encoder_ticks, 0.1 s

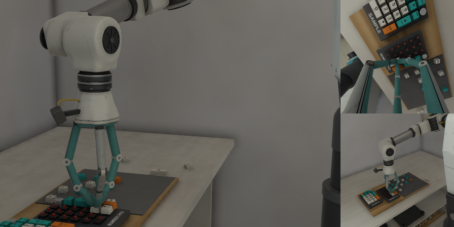R joints 80 23 -103 93 -102 74 -49, 454 8 52, 1 0 -100, 52 -85 0, 0, tips 0 -5 198, 5 4 198, -4 3 198. Torso joints 396. Base. Camera 138 891 399, 20 -96 -20, -98 -20 1
2960,2310,879,3105,891,2887,1495,0,0,-5,198,5,4,198,-4,3,198,396,0,0,2048

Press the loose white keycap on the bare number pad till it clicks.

2948,2307,872,3091,883,2878,1490,12,0,9,193,-13,-7,191,13,-7,191,394,0,0,2048
